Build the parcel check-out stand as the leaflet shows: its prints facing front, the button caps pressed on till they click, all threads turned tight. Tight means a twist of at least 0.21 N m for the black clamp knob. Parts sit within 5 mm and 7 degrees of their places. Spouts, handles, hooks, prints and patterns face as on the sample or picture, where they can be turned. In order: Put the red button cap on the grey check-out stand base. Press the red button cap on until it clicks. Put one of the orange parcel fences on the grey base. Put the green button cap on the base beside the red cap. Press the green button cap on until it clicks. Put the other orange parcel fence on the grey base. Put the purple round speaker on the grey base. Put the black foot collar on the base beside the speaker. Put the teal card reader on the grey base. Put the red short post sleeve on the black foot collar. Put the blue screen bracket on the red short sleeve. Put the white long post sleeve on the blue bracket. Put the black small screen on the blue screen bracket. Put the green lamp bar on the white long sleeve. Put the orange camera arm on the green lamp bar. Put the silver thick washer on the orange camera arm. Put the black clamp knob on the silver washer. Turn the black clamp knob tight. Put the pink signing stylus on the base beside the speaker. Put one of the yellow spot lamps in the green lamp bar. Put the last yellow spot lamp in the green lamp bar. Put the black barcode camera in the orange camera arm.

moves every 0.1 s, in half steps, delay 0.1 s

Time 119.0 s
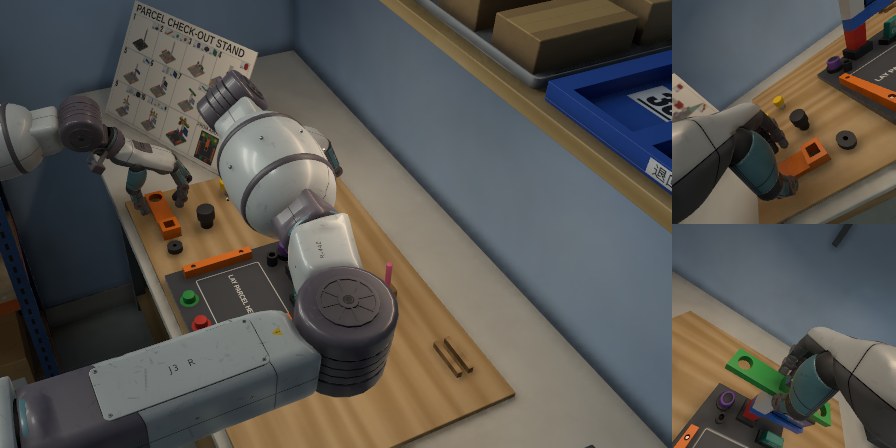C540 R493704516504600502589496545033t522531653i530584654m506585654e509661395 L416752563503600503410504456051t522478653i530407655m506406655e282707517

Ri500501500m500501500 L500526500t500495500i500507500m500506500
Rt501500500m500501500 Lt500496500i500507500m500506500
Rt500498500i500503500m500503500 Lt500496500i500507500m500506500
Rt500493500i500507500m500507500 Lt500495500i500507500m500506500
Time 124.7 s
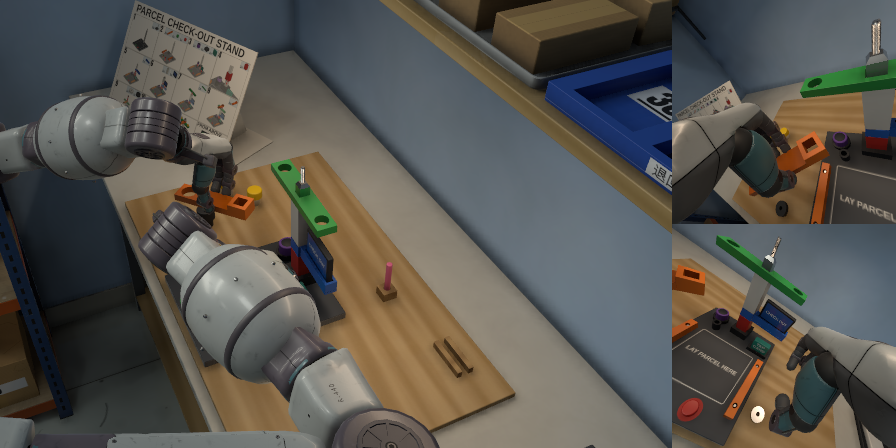C540 R476729464500600499589500545028t524525633i524592635m509554593e519677358 L452719532503600504464505407032t522471653i531419655m507418654e339709543

L507474491500490503500e530446529
L507472491500490500500e519418538
L510474490498492499500e515414535
L510474490498492499500e518416529
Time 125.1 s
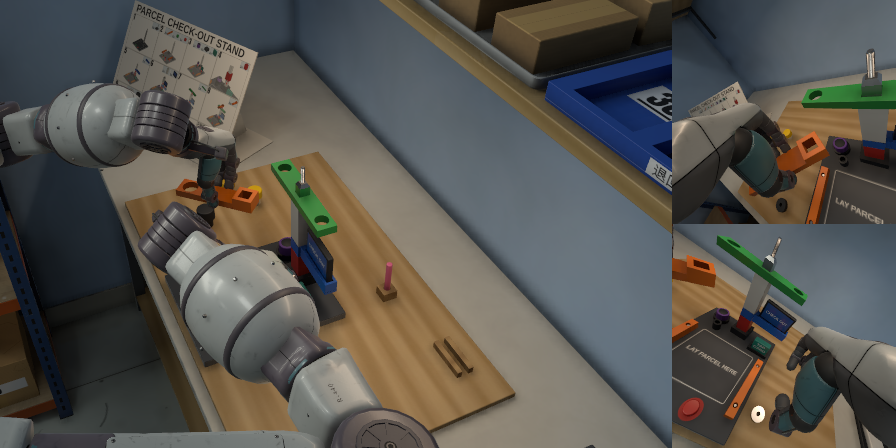C540 R476729464500600499589500545028t524525633i524592635m509554593e519677358 L454713529502600504471505404032t522471653i531419655m507418654e346701548

L509474492499490502500e520418526
L508474493499490502500e521420522
L508472493498490499500e519424518
L506474492498490499500e520428513
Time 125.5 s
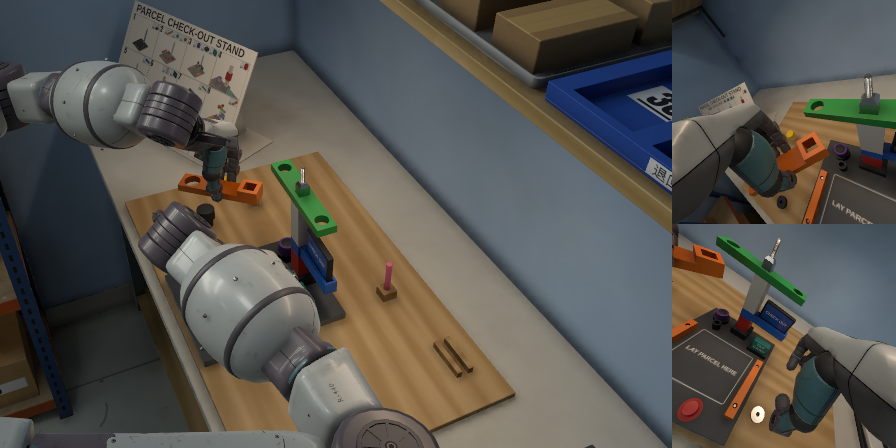C540 R476729464500600499589500545028t524525633i524592635m509554593e519676358 L455708528502600504478505403032t522471653i531419655m507418654e351683553

L508472493500490500500e521430512
L509472492500492500500e521432509
L509472492500492500500e521434506
L508472493500490500500e519438505
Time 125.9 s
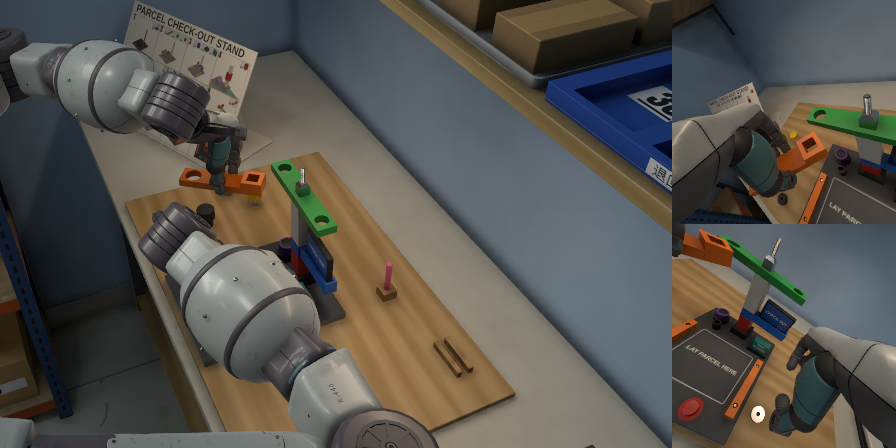C540 R476729464500600499589500545028t524525633i524592635m509554593e519677358 L457702526502600504485505401032t522471653i531419655m507418654e355668556

L509472492497490500500e522438502
L512470489497488500500e530430498
L516464490500486500500e534424496
L516464490500486500500e533428493
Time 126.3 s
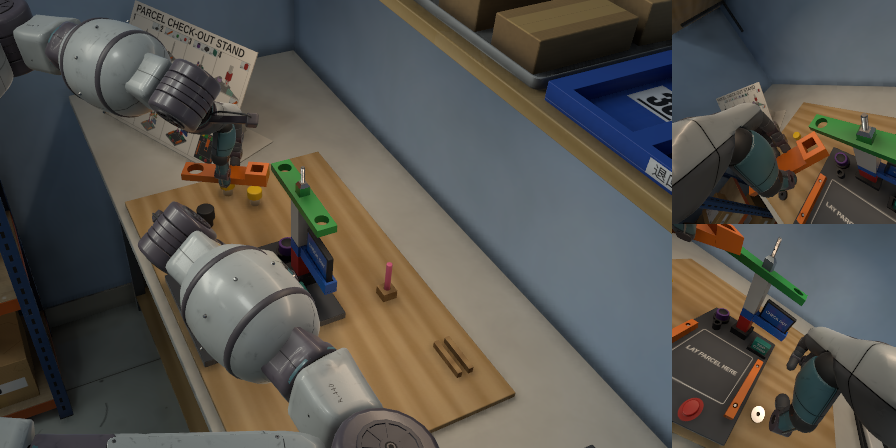C540 R476729464500600499589500545028t524525633i524592635m509554593e519677358 L459696524502600504494504400032t522471653i531419655m507418654e360654556

L516466487500486500500e532432492
L518464487500486500500e534430489
L533454481500480500500e559414480
Re498496499 L550446469500474500500e583396466
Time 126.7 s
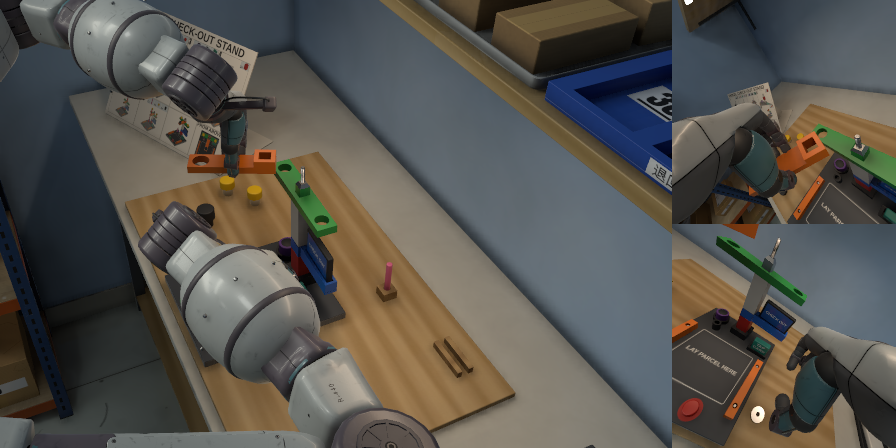C540 R476729464500600499589500545028t524525633i524592635m509554593e519677358 L463689521502600504505504400032t522471653i531419655m507418654e367639555

L565448460502468501500e599390453
L570464456502464501500e604408447
L563480463500464500500e592432448
L541494477500464500500e570450456
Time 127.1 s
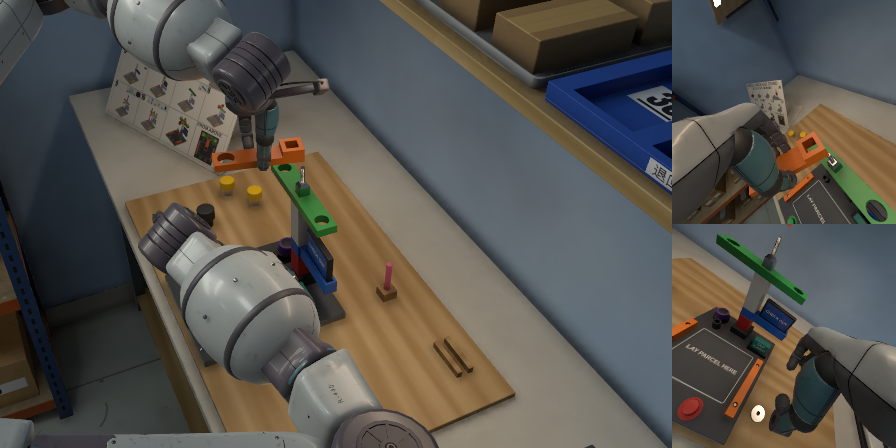C540 R476729464500600499589500545028t524525633i524592635m509554593e519677358 L477679513501600504529504405032t522471653i531419655m507418654e387618546

L520512491500472500500e547464466
L507522498500482500500m500509497e523470477
L500522500e511480486
L500510500498498499500e502490494
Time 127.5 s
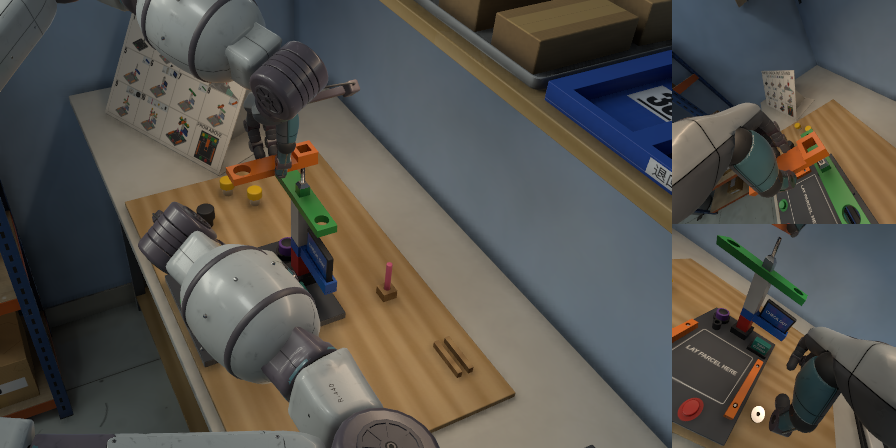C540 R476729464500600499589500545028t524525633i524592635m509554593e519677358 L481683511500600504547504412032t522471653i531419655m506418654e398609538

hold
hold
hold
L498510499501502498500e498496499
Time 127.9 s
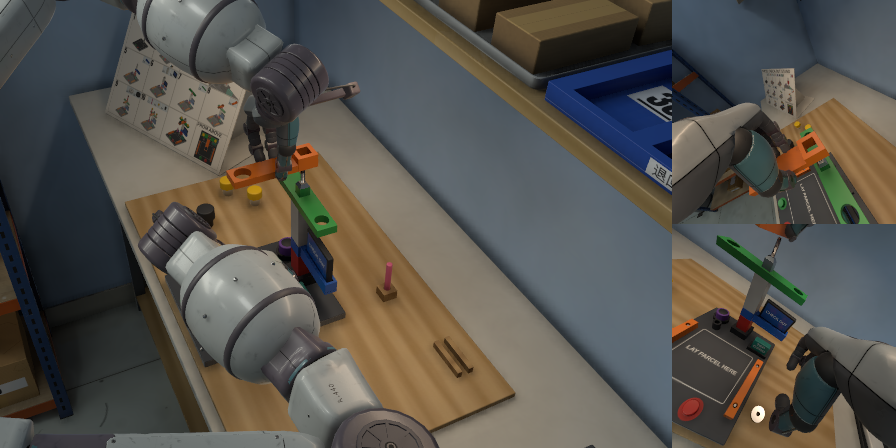C540 R476729464500600500589500545028t524525633i524592635m509554593e519676358 L481683511500600504547503412032t522471653i531419655m506418654e398607537

L497522498502504497500e497492498
L498524499e499488494
L500520500e503488492
L501516498e502494497
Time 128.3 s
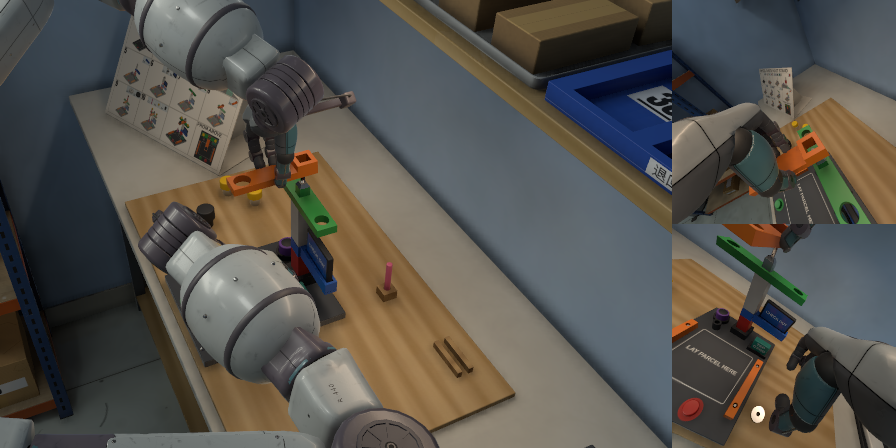C540 R476729464500600500589500545028t524525633i524592635m509554593e519677358 L481687511502600505545504411032t522471653i531419655m506418654e398606537

L501516498e503500500
L500518500
L499518502
L499518502
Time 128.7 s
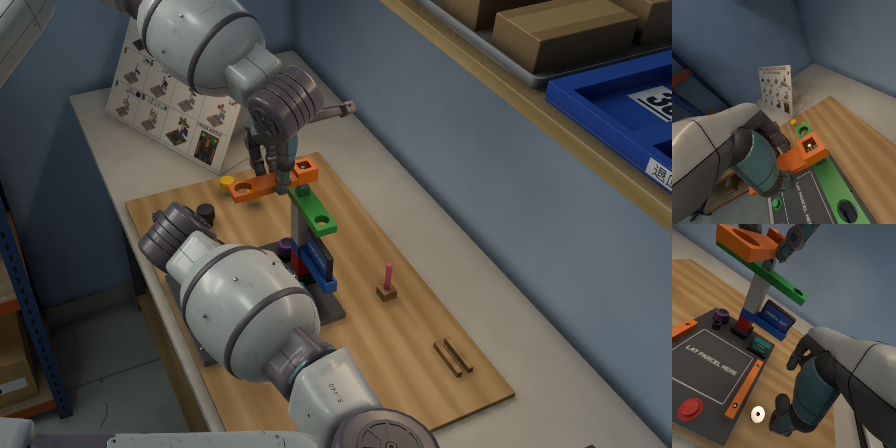C540 R476729464500600500589500545028t524525633i524592635m509554593e519676358 L481691510502600505545504411032t522471653i531419655m506418654e399606536

L500518500
L498518499
L498516499
L500516500
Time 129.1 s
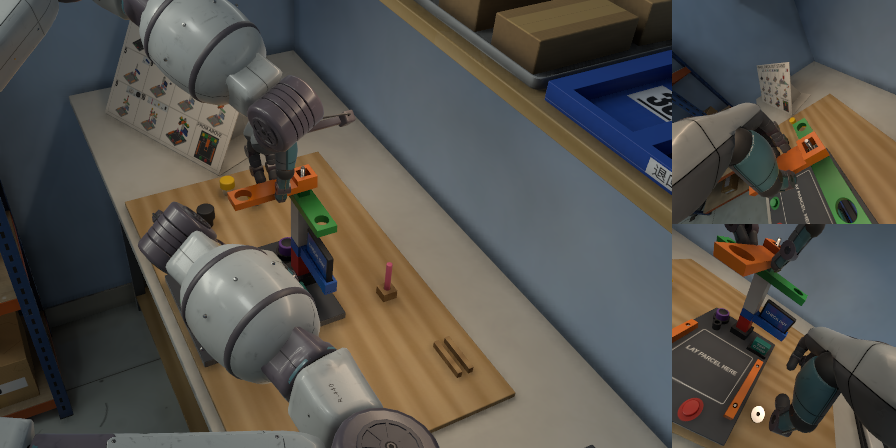C540 R476729464500600500589500545028t524525633i524592635m509554593e519676358 L481695511502600505545504411032t522471653i531419655m506418654e400608537

L500518500
L500520500
L500516500
L501508498
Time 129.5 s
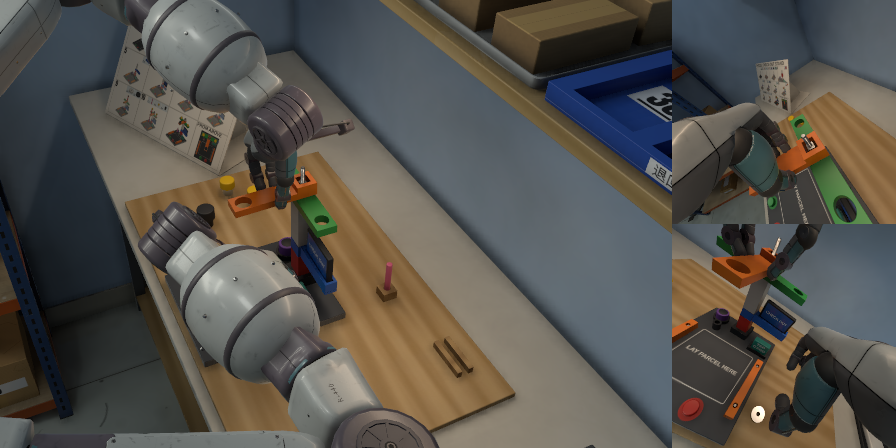C540 R476729464500600500589500545028t524525633i524592635m509554593e519676358 L481699511502600505545504411032t522470653i531419655m506418654e401610537

L501502498
hold
hold
R498520496 Lt503475493i499517495m500507498
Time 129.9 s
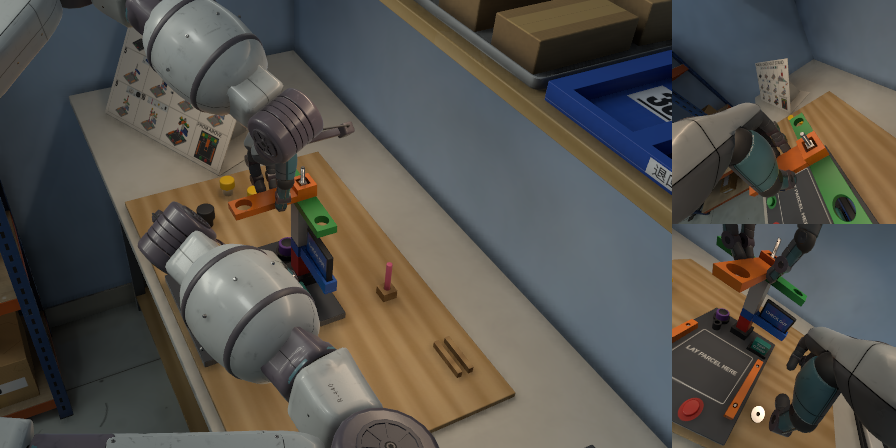C540 R476729464500600500589500545028t524525633i524592635m509554593e519676358 L481700510502600505545504411032t522470653i531419655m506418654e401610537

R495542493501500498500 Lt501491498i499506498m500502499
R492566488 Lt500501500i500499500m500499500
R490578484500500497500e492542491
R488586483501500496500e492542491 Lt500501500m500499500
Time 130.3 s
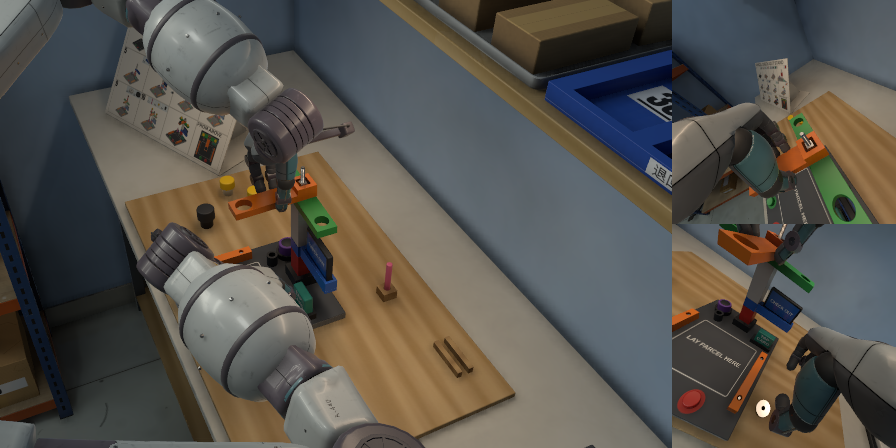C540 R474740462501600500589499545028t524525633i524592635m509554593e518682357 L481700510502600505545504411035t522472653i530417655m506416655e401610537

R488580486e490542490 Li500499500m500499500
R489562488e492534491 Lt500502500i500498500m500497500
R493542492501500498500 Lt500505500i500492500m500494500
R498520496 Lt500507500i500490499m500492500
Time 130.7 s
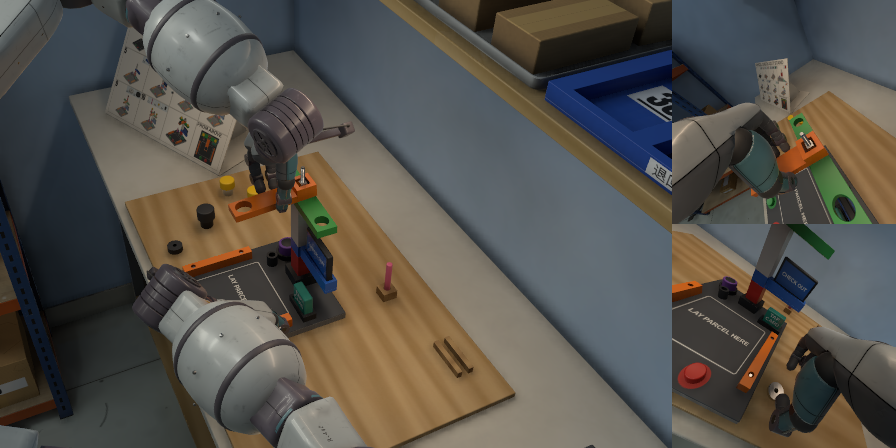C540 R472754459503600500589497545028t524525633i524592635m509554593e516690355 L481699510502600505545504411039t522474653i531415655m506414655e401610537

R498508499 L499498502t500499500i499498500m500499500
L499478502500502500500t500499500i499499500m500498500
L499458502500506500500i499500500e481476498
L493454502500518500500t499500500e468474502
